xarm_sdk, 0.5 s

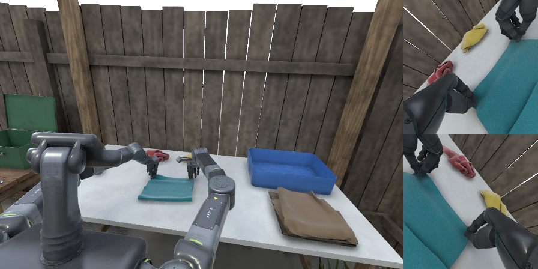R 763 -128 31, 0 -1 -100, 90 43 0, 0, tips 14 47 122, 22 45 124, 7 49 126, -13 47 122, -27 49 109. L 740 90 31, 0 0 -100, -96 27 0, 0, tips 13 -43 124, 20 -46 124, 4 -52 126, -13 -47 122, -28 -49 109. Base. Camera -146 -290 641, 93 11 -35, 13 -99 4
right.set_servo_cartesian([763.5, -127.9, 31.5, -180.0, 0.3, 115.4])
right.set_gripper_position(0)
right.move_thumb(14.1, 46.6, 122.0)
right.move_index(21.8, 45.2, 123.9)
right.move_middle(7.5, 49.1, 125.7)
right.move_ring(-12.6, 47.4, 121.9)
right.move_little(-27.2, 49.1, 109.4)
left.set_servo_cartesian([740.0, 90.0, 31.3, 180.0, 0.1, -105.5])
left.set_gripper_position(0)
left.move_thumb(13.1, -43.0, 124.1)
left.move_index(20.4, -46.4, 124.3)
left.move_middle(4.0, -52.1, 126.3)
left.move_ring(-12.7, -47.0, 121.8)
left.move_little(-27.9, -48.8, 109.4)
base.move(0.0, 0.0, 0.0)

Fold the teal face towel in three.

right.set_servo_cartesian([759.4, -128.2, 44.8, -179.9, 0.2, 115.4])
right.move_thumb(19.1, 70.6, 109.0)
right.move_index(18.8, 34.2, 117.9)
right.move_middle(4.5, 42.1, 120.7)
right.move_ring(-12.6, 50.4, 121.8)
right.move_little(-27.2, 53.1, 109.4)
left.set_servo_cartesian([736.1, 88.8, 44.5, 179.9, 0.0, -105.6])
left.move_thumb(17.9, -69.9, 111.1)
left.move_index(19.2, -31.6, 117.1)
left.move_middle(4.7, -41.8, 121.1)
left.move_ring(-12.7, -47.2, 121.7)
left.move_little(-27.8, -49.6, 109.4)
base.move(0.1, 0.2, 0.0)
